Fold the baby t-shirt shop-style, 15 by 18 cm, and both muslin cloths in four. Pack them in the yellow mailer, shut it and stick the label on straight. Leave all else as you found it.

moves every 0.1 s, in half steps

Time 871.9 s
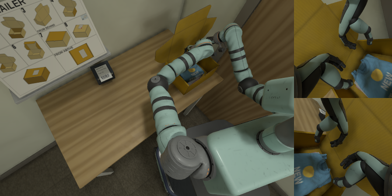C566 R590683412500600500416500555037t513515604i518564605m503564605e639675344 L569683397500600500524500403037t513485605i518436605m504437605e517645326

R504504488495500497500i500496500 L501504488497500498500t500495500i500504500m500505500
R504508483493500495500t500504500i500496500m500495500 L502508487495500497500t500495500i500504500m500505500
R505512479492500494500t500504500i500496500m500495500 L505512486492500494500t500496500i500504500m500505500
R506514477492500494500t500504500i500496500m500495500 L506514485490500493500t500496500i500504500m500505500
R506512480492498494500t500504500i500496500m500495500 L505514482492500494500t500496500i500504500m500505500
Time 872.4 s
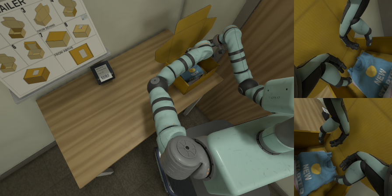C566 R591687408504600494417507555024t513521604i517558605m504557605e640676343 L571687394505600494524493403023t513479605i518442605m504444605e517647325

R505514482492498494500t500504500i500496500m500495500 L505516482492500494500t500495500i500504500m500505500
R505516482490500493500t500504500i500496500m500495500 L505516486492500494500i500504500m500505500e501502498
R505514482490500493500t500504500i500496500m500495500e493504495 L505516486492500494500t500495500i500504500m500506500
R505514482492500494500t500504500i500496500m500495500 L503516485492500494500t500495500i500504500m500506500
R505516482492500494500t500504500i500496500m500495500 L503516485492500494500t500495500i500504500m500506500
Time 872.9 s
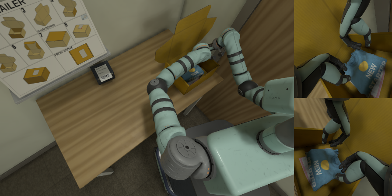C566 R593691403510599487417515553013t513526605i517553605m504550605e640678342 L572691391509599487523485404011t513473605i518447605m504451606e517650324

R504516483492500494500t500504500i500496500m500495500 L503516485490500493500t500495500i500504501m500506500
R506518485492500494500t500505500i500496500m500495500 L504518488490500493500t499495500i500504501
R505518486490500493500t500505500i500496500m500495500 L504518488492500494500t499495500i500505500
R505518486490500493500t500505500i500495500 L502518487492500494500t500495499i500507499
R505518486492500494500t500505500i500495500 L502518487492500494500i500505499m500502499
